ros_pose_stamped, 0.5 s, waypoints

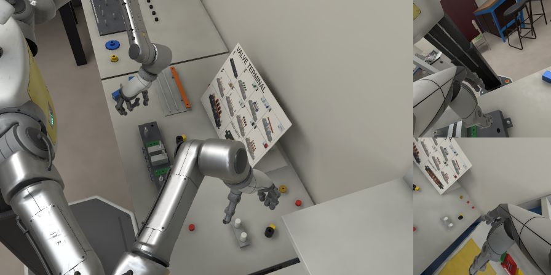R 538 -433 369, -17 -25 -95, 95 21 -23, 104, tips 9 -10 133, 25 112 135, 6 113 135, -11 113 131. L 371 173 140, 1 0 -100, 98 21 1, 67, tips 12 -9 134, 26 -92 136, 7 -93 135, -11 -44 71. Base. Camera 295 -797 1221, 21 56 -80, 95 -32 2
right_pose: {position: {x: 0.5383, y: -0.4331, z: 0.3694}, orientation: {x: 0.611, y: 0.776, z: -0.155, w: 0.010}}
right_gripper: {position: 0.1037}
right_thumb: {thumb_x: 0.0087, thumb_y: -0.0101, thumb_z: 0.1330}
right_index: {index_x: 0.0249, index_y: 0.1124, index_z: 0.1349}
right_middle: {middle_x: 0.0065, middle_y: 0.1128, middle_z: 0.1353}
right_ring: {ring_x: -0.0114, ring_y: 0.1132, ring_z: 0.1313}
left_pose: {position: {x: 0.3711, y: 0.1727, z: 0.1402}, orientation: {x: 0.628, y: 0.779, z: 0.002, w: 0.005}}
left_gripper: {position: 0.0668}
left_thumb: {thumb_x: 0.0119, thumb_y: -0.0095, thumb_z: 0.1339}
left_index: {index_x: 0.0260, index_y: -0.0925, index_z: 0.1356}
left_middle: {middle_x: 0.0070, middle_y: -0.0925, middle_z: 0.1352}
left_ring: {ring_x: -0.0110, ring_y: -0.0438, ring_z: 0.0708}
base: {forward: 0.0000, left: 0.0000, turn_left: 0.000}

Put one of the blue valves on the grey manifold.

right_pose: {position: {x: 0.5382, y: -0.4320, z: 0.3698}, orientation: {x: 0.611, y: 0.776, z: -0.156, w: 0.010}}
right_thumb: {thumb_x: 0.0088, thumb_y: -0.0099, thumb_z: 0.1331}
right_index: {index_x: 0.0249, index_y: 0.1122, index_z: 0.1349}
right_middle: {middle_x: 0.0065, middle_y: 0.1127, middle_z: 0.1354}
right_ring: {ring_x: -0.0114, ring_y: 0.1130, ring_z: 0.1314}
left_pose: {position: {x: 0.3368, y: 0.3658, z: 0.0986}, orientation: {x: 0.546, y: 0.838, z: 0.001, w: 0.001}}
left_gripper: {position: 0.0673}
left_thumb: {thumb_x: 0.0120, thumb_y: -0.0095, thumb_z: 0.1339}
left_index: {index_x: 0.0260, index_y: -0.0926, index_z: 0.1356}
left_middle: {middle_x: 0.0070, middle_y: -0.0929, middle_z: 0.1353}
left_ring: {ring_x: -0.0110, ring_y: -0.0438, ring_z: 0.0709}
base: {forward: 0.0002, left: 0.0000, turn_left: 0.000}
